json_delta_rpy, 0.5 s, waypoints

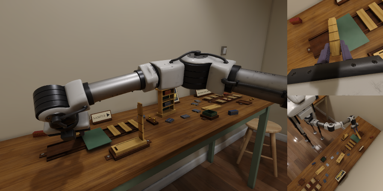R 828 390 903, 69 -20 -69, -28 -96 0, 29. Base. Camera 324 429 1142, 82 -52 -25, -55 -84 -4

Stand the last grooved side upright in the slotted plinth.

{"arm": {"position": {"x": -16.6, "y": -18.6, "z": 73.7}, "rotation": {"roll": 7.2, "pitch": 23.5, "yaw": -23.4}, "grip": 0.00}, "base": {"forward": 0.2, "left": 0.2, "turn_left": 0.0}}
